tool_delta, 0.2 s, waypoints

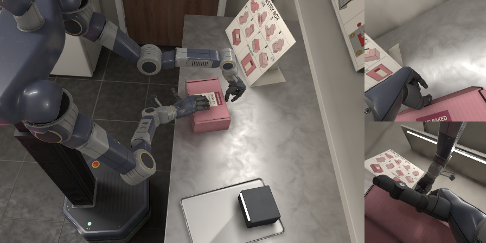R 100 1066 792, 66 68 31, 64 -73 22, 55, tips 123 11 37, 22 81 125, 7 81 123, -12 81 121, -27 83 109. L 240 1072 838, -29 94 -17, -90 -33 -29, 9, tips 15 -30 125, 15 -63 126, 7 -44 74, -10 -40 66, -21 -39 59. Base. Camera 1130, 2 83 56, 100 -2 0

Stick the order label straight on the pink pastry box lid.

R494511518501497502497t500500500i500498501m498497502r500500500l500500500 L500499500498500500501t501500500i500500500m500500499r500500500l500499499 B500500500
